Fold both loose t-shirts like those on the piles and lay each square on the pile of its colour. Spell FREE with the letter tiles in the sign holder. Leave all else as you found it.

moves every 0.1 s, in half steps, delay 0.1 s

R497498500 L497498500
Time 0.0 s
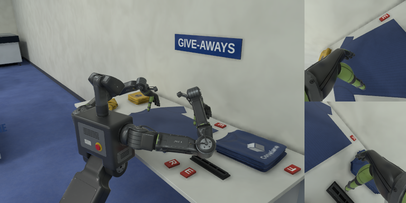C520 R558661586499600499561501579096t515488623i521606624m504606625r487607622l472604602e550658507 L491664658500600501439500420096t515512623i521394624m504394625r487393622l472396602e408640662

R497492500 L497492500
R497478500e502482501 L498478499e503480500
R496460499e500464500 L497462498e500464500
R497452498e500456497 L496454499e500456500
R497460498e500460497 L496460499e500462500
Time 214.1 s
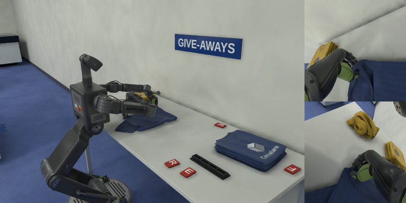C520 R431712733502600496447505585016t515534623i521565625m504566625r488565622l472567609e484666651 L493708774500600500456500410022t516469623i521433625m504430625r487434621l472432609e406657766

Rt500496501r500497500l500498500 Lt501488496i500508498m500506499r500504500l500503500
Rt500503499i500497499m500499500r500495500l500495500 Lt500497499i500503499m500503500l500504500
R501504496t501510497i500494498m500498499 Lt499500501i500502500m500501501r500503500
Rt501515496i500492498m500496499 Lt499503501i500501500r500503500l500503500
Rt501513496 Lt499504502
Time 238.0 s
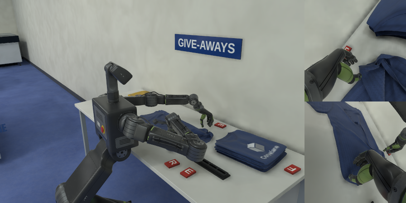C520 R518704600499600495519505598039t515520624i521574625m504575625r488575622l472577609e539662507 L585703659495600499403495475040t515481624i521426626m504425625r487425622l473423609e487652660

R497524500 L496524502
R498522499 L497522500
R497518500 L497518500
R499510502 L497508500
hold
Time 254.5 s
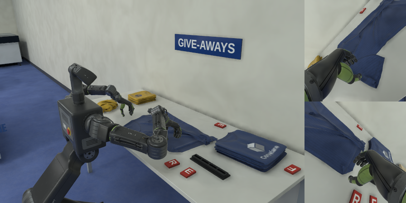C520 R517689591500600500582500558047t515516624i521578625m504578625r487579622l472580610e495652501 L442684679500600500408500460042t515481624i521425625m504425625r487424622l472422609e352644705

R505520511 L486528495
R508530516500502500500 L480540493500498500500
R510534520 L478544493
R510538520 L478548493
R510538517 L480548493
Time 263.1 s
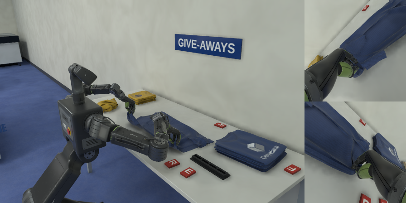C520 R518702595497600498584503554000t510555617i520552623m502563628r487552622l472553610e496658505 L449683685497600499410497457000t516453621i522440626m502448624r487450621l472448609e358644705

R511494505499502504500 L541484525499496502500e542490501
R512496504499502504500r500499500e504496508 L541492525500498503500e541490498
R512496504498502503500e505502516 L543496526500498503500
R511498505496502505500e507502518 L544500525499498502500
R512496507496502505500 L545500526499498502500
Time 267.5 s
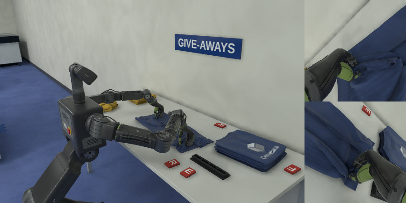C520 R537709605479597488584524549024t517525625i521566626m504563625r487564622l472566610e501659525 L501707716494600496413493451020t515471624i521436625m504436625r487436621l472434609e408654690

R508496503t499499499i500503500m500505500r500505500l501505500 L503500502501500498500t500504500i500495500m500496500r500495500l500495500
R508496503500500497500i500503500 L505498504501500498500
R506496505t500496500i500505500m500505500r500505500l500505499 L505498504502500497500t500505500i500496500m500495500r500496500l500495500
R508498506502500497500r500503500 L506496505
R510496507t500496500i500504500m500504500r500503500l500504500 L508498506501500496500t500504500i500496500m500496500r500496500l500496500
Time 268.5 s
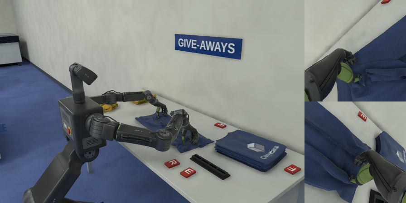C520 R545708609487599492585516550041t515519624i521575626m504575625r487575622l472578609e501659529 L508707720504600502413505451042t514482624i521425625m504425625r488425621l472422609e411655687

R498460499507484490500t500497500i500502500m500502500r500503500l500502500 L500464490502512497500t500502500i500497500m500498500r500497500l500497500
R494440495508478489500t500498500 L496444485501516498500t500502500
R489428495508478489500t500497500i500502500m500503500r500503500l500502500 L494432481500516500500t500503500i500498500m500498500r500498500l500498500e495468511
R491430496508478489500m500502500e502476477 L497434480500516500500m500498500e498468506
R494444495507480490500 L495448486500514500500e500480503
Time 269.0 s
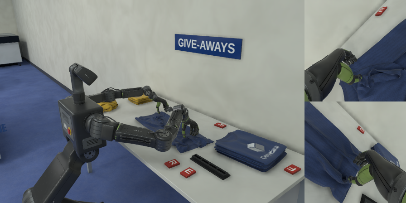C520 R545695609496600498577504564048t515515624i521578626m504579625r487579622l472581609e501657524 L508695717507600503408507462048t515485624i521422625m504422625r488421621l472419609e409651690

R497466498504488495500 L496468492e502486501
R497490500501496498500 L497490498
hold
hold
L497498498500502500500
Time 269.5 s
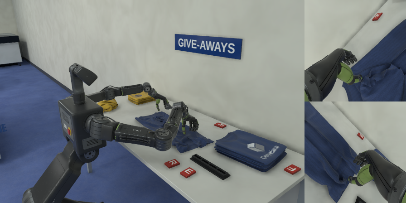C520 R545690609500600500572500570050t515514624i521579626m504579625r487580622l472581609e501654521 L508689716507600503406507467050t515486624i521421625m504421625r487421621l472418609e408647690

R497496498
hold
hold
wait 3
B502497498
B507490493
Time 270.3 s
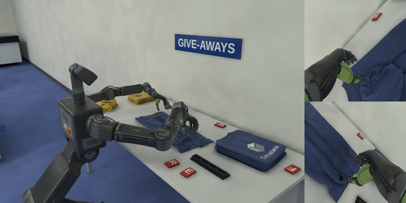C520 R545689609500600500572500570050t515514624i521579626m504579625r487580622l472581609e501654521 L508690716507600503406507467050t515486624i521421625m504421625r487421621l472418609e408647690

B515479486
B523468480
B529459474
B532453470
B534450467
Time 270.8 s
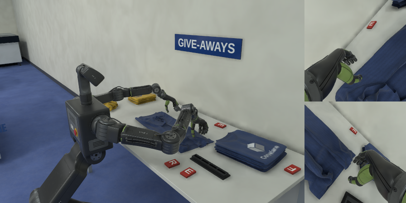C520 R561689594500600500576500565050t515514624i521579626m504579625r487580622l472581609e513654509 L531690703507600502404507473050t515486624i521421625m504421625r487421621l472418609e430647683

B535449467
B534451469
B531456472
B525463476
B519473482
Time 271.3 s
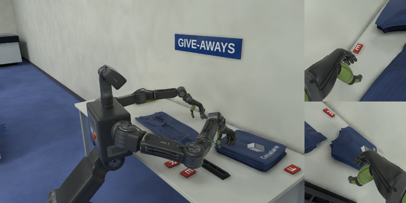C520 R592690561500600500583500556050t515514624i521579626m504579625r487580622l472581609e533654481 L575690672507600502401507484050t515486624i521421625m504421625r487421621l472418609e471647665

B512484489
hold
hold
hold
hold
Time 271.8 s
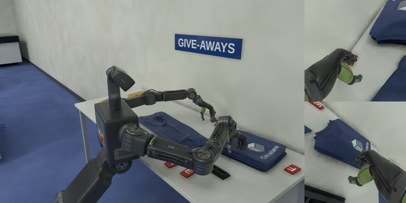C520 R600689550500600500585500553050t515514624i521579626m504579625r487580622l472581609e539654473 L587689662507600501401507488050t515486624i521421625m504421625r487421621l472418609e483647659

L505500494500500500500
L502498497
hold
L494496501
hold
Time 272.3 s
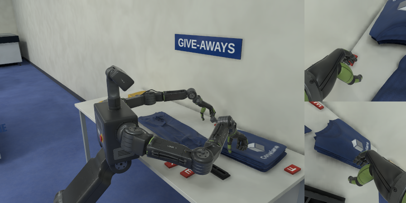C520 R600690550500600500585500553050t515514624i521579626m504579625r487580622l472581609e539654473 L587689662507600501401507488050t515486624i521421625m504421625r487421621l472418609e484647658

hold
R481498513 L495500489499496502500
R461500526r500499500 L495500479499492502500
R446500537 L494500471500490503500
R438500541 L491500468499490504500
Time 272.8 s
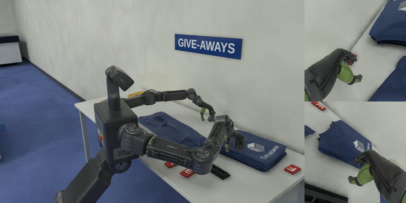C520 R596690553500600500585500553050t515514624i521579626m504579625r487580622l472581609e539654473 L587690660506600501401506485050t515486624i521421625m504421625r487421621l472418609e483647658

R430500548501500498500 L490502463498490503500
R425502552 L491504461498490503500
R420502555 L491504458499490504500
R417502558t500501500 L492502457499490504500m500501500
R415502559500500500500e514500548 L490502456499490504500
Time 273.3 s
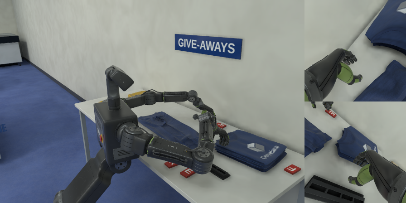C520 R578690566501600501585498553050t515514624i521579626m504579625r487579622l472581609e540656478 L585691650503600500403503475050t515486624i521421625m504421625r487421621l472418609e484647657

R415502559 L490504456499490504500
R416500557 L490504456498490503500
R417502556500500500500 L490504456498490503500t500499500
R422504552 L491506458499490504500e512492484
R429504549m500499500 L494506458499492504500l500501500
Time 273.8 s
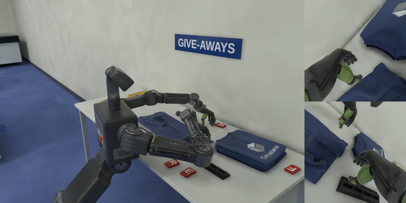C520 R555691581502600501585498553049t515515624i521579626m504579625r487579622l472581609e544658492 L583692638499600499406499466049t515486624i521421625m504422625r487421621l472418609e487647654

R435502544501500498500 L494506464499490504500
R440504541 L496506468499490504500
R449506532 L496508472500490503500
R461506526 L498508476499490502500
R470514517500502500500 L497512480498492503500
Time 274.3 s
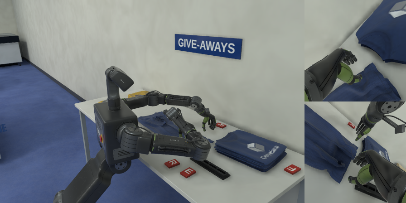C520 R539692593503600502585497552049t515515624i521579626m504578625r487579622l472581609e544660509 L582695629496600498410496457049t515485624i521421625m504422625r487421621l472419609e491646650

R475522514501502498500 L499514484498494503500
R479530512e494512515 L501520486498494503500
R482536511501502498500 L501522486500494503500
R487538508 L501524488500494503500
R489536505 L499524492499494502500
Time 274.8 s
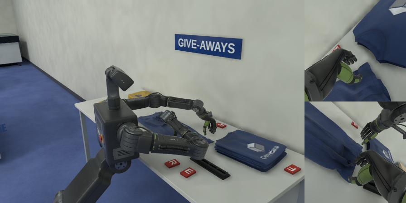C520 R532699597504600502586495551049t515515624i521579626m504578625r487579622l472581609e542664514 L582700625494600496413493452049t515485624i521421625m504422625r487421621l472419609e493648645

R494530501501500498500 L498520496
R497526500 L498520499
R498522499 L497520500
R498522499 L497520500
R498520499 L498518499
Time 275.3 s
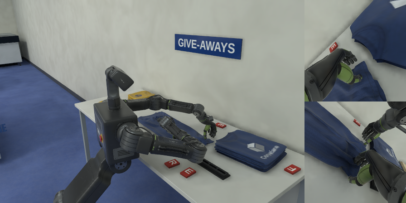C520 R531708598505600503586495551049t515515624i521579626m504578625r487579622l472581609e541669514 L582706624493600496414492449049t515485624i521421625m504422625r487421621l472419609e494651644

R500516500 L498518499
R498514499 L498514499
R498512499i500499500 L498510499
L498504499
hold
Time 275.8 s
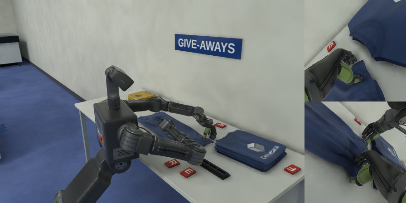C520 R531712598505600504586494551049t515515624i521578625m504578625r487579622l472581609e540671514 L582711624493600496414492449049t515485624i521421625m504422625r487421621l472419609e494654643

L498504499499500502500i500501500
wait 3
R497504498 Lm500499500
hold
R498504499 Li500500501m500499501
Ri499500500 Lt500500501
Lm500499501
